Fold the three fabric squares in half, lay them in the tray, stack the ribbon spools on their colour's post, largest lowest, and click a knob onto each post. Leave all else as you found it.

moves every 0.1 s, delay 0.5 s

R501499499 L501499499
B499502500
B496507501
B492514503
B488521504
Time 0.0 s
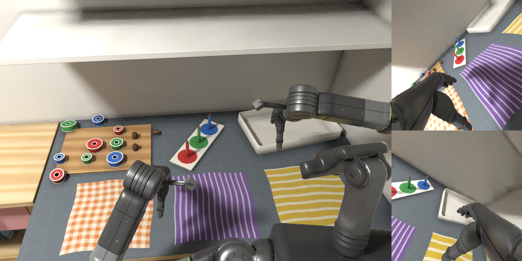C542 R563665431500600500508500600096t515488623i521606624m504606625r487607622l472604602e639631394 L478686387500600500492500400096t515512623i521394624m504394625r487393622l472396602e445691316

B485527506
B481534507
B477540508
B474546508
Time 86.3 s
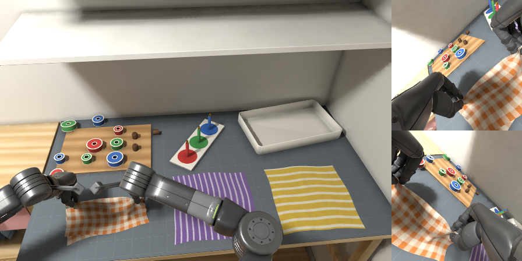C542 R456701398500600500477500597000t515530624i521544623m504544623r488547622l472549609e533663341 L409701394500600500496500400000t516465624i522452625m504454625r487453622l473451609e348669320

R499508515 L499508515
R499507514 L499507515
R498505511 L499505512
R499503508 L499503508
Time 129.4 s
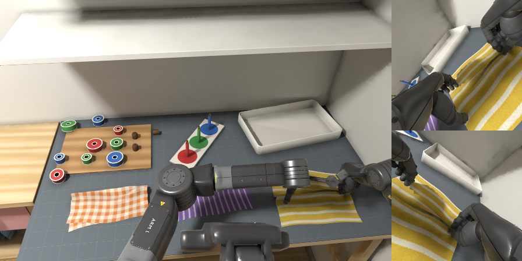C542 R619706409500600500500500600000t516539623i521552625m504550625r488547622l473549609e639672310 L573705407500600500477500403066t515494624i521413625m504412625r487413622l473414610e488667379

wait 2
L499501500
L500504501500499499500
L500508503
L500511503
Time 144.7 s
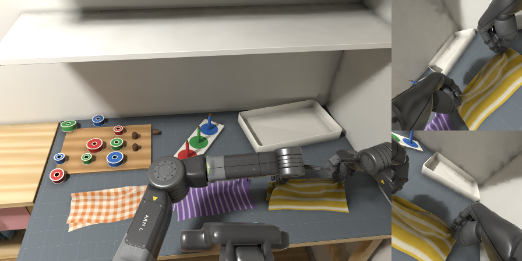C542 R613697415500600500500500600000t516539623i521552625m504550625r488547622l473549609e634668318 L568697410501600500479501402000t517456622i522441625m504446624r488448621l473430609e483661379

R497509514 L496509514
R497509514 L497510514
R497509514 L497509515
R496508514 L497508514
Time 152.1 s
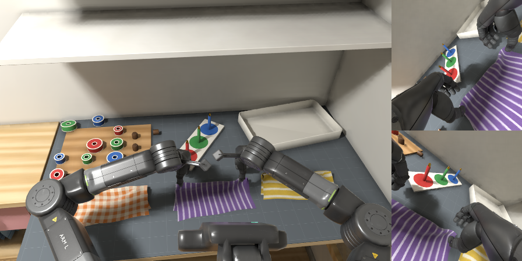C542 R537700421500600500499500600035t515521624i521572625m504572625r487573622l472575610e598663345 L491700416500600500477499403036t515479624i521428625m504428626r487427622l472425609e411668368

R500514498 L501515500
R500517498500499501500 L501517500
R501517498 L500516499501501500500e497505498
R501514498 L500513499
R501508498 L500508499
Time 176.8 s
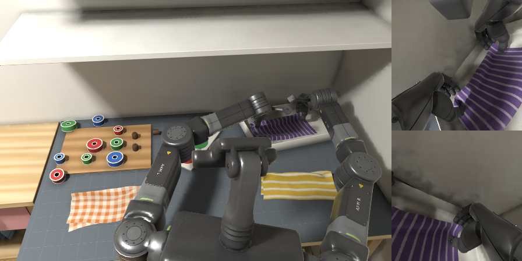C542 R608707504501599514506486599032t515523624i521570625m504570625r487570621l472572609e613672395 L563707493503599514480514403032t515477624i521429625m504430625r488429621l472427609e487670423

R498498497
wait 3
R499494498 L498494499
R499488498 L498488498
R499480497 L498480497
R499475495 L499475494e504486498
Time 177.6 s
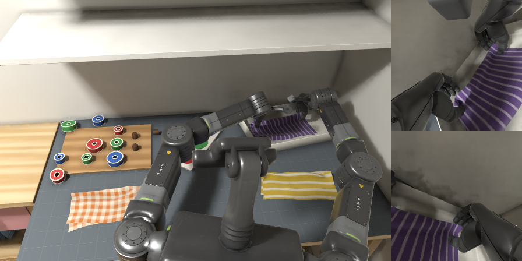C542 R608707504501599514506486599032t515524624i521571625m504570625r487570621l472572609e614672395 L563707493503599514480514403032t515477624i521429625m504430625r488429621l472427609e487670423

R499473492 L500473492e503484497
R500473490 L500473490
R500475487 L500475487
R500477484 L500476485
R500479481 L500479482
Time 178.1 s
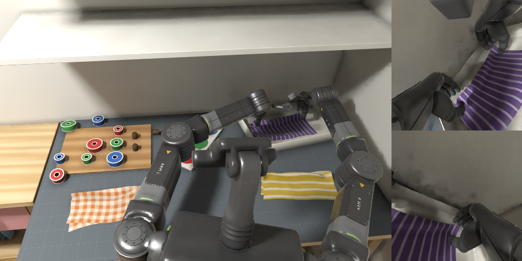C542 R608702504501599514506486599032t515524624i521571625m504570625r487570621l472572609e614669395 L563702493503599514481514403032t515477624i521429625m504430625r488429621l472427609e487667423

R501480480 L500480481
R501485483 L501485483
R500489488 L500490488
R499495493 L500495493
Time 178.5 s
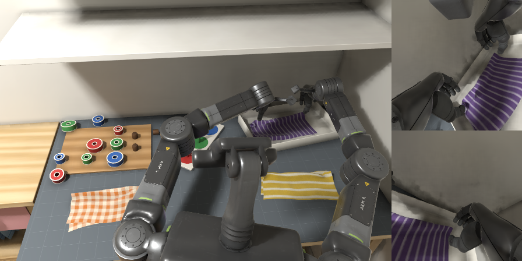C542 R609693500501599514506486599032t515524624i521571625m504570625r487570621l472572609e617665392 L563693489503599514480514403032t515477624i521429625m504430625r488429621l472427609e486661422

hold
hold
hold
hold
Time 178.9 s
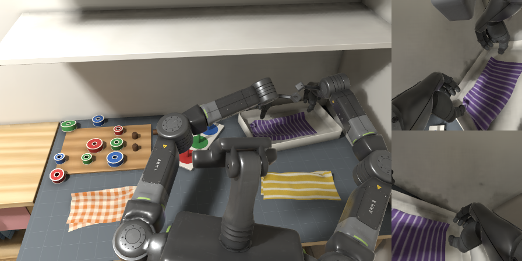C542 R609687494501599515506485599032t515524624i521571625m504570625r487570621l472572609e623663388 L564686483503599514480515403032t515477624i521429625m504430625r488429621l472427609e485658422

B499500500
B492500498
B478499494
R499496496500500500500 B462498490
R499494494 L498494494 B449497486
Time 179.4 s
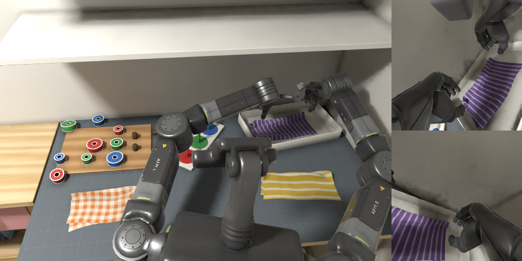C542 R609686493501599514506486599032t515524624i521571625m504570625r487570621l472572609e624663388 L564686482503599514481514403032t515477624i521429625m504430625r488429621l472427609e485658422

B441497484
B439498484
B442498485
B451498487
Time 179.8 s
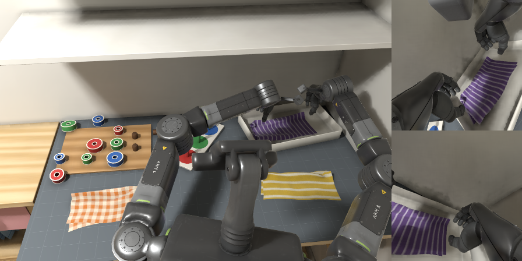C542 R611687485501599514507486599032t515524624i521571625m504570625r487570621l472572609e624663378 L565687475503599513479514403032t515477624i521429625m504430625r488429621l472427609e485658415

B463498490
B480499495
R499501502
hold
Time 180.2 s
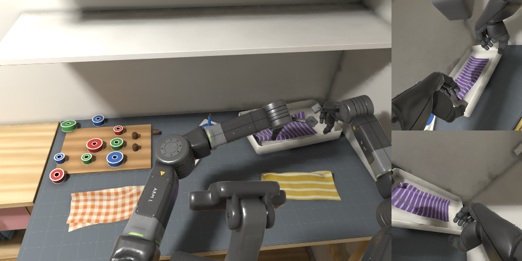C542 R615685455502599514512486598032t515524624i521571625m504570625r487570621l472572609e623663350 L569685447504599514475515404032t515477624i521429625m504430625r488429621l472427609e486658392

hold
hold
hold
hold
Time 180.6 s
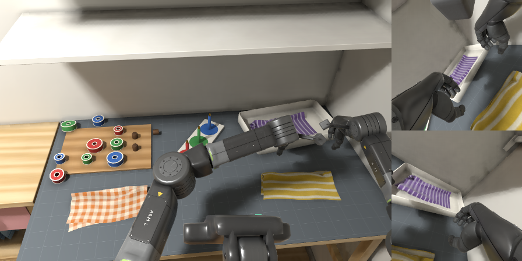C542 R616686443502599514513486598032t515524624i521571625m504570625r487570621l472572609e621663338 L570686436504599514473515405032t515477624i521429625m504430625r488429621l472427609e487658382

hold
hold
hold
hold
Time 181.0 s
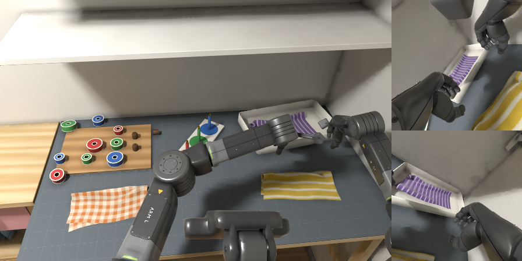C542 R616686444502599514513486598032t515524624i521571625m504570625r487570621l472572609e622663338 L570686436504599514473514405032t515477624i521429625m504430625r488429621l472427609e486658383

hold
R497502495499499500500t500498500i500502500m500502500r500503500l501503500 L497502497499500500500t500502500i500498500m500498500r500498500l500498500
R496507492498498500500 L496507495498500500500
R494513486496497500500t500498500r500502500l500502500 L494513492496499501500
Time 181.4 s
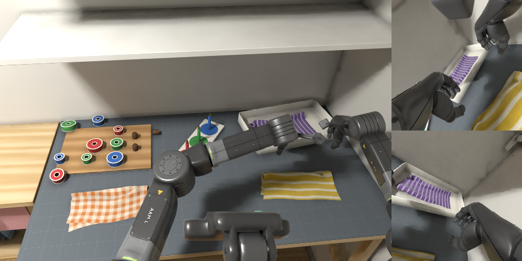C542 R616686444502599514513486598032t515524624i521571625m504570625r487570621l472572609e622663338 L570686437504599514473514405032t515477624i521429625m504430625r488429621l472427609e486658382

R494516483495497500500 L492517490495499501500
R493518481495496501500 L491519488495499502500
R493518481495496501500 L491519488495499501500
R492519480494495501500 L492518488495499502500
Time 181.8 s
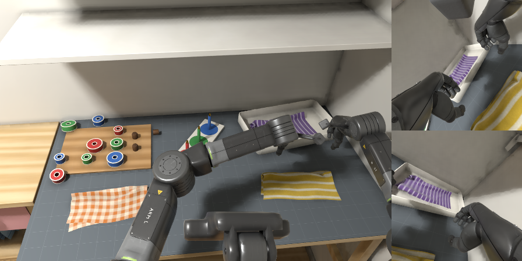C542 R615687443502599513512487598034t515522624i521572625m504572625r487573621l473575609e623663337 L569687436504599513473513405035t515478624i521428626m504428625r488428621l472426609e486659383

R493518481494496500500 L491519489494499501500
R493514485496496500500 L493515491495500501500
R496510489497498500500 L494510493497500501500
L497504496
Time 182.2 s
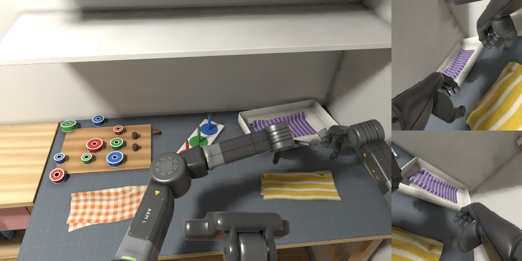C542 R613694436501600507507493599036t515522624i521572625m504572625r487573621l472575609e627667334 L567694432502600507474507404036t515479624i521428626m504428625r488427621l472425609e483662384

R498501497
hold
hold
hold
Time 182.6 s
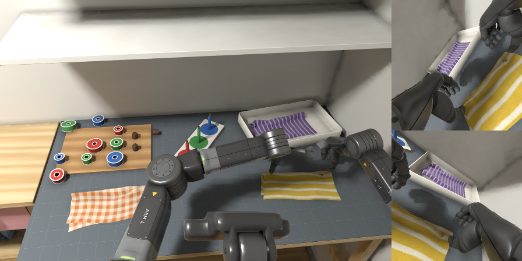C542 R611700430500600501503499600036t515522624i521572625m504572625r487573621l472575609e630669331 L564700428500600500475501403036t515479624i521428626m504428625r488427621l472425609e481665385

hold
hold
R500498500
hold
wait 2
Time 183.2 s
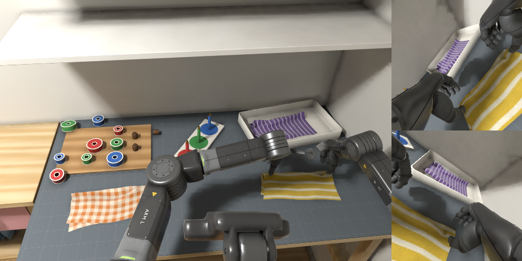C542 R611701430500600500503500600036t515522624i521572625m504572625r487573621l472575609e630669331 L564701428500600500475500403036t515479624i521428626m504428625r488427621l472425609e481666385

R499501499 L499502499
R499505499 L499505499
R499510498 L499510499
R498513498 L500513500500499500500
R498514498 L500515500e502506500
R499515498 L500515499
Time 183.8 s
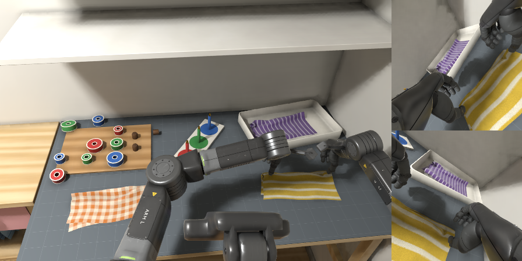C542 R611701430500600500503500600036t515522624i521572625m504572625r487573621l472575609e630669331 L564701428500600500475500403036t515479624i521428626m504428625r488427621l472425609e481666385

R499511498 L500512499
R499507498 L500508499
R498503499
hold
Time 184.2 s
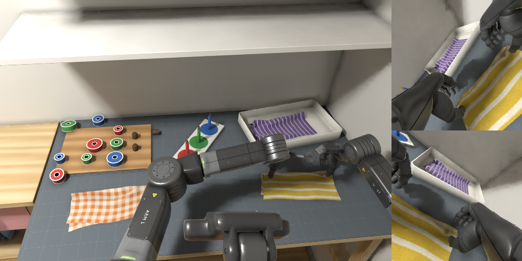C542 R611706430500600500503500600036t515522624i521572625m504572625r487573621l472575609e631672330 L565706428500600500475500403036t515479624i521428626m504428625r488427621l472425609e481668386

L498499499
R499498499
hold
R499499499 L499500499
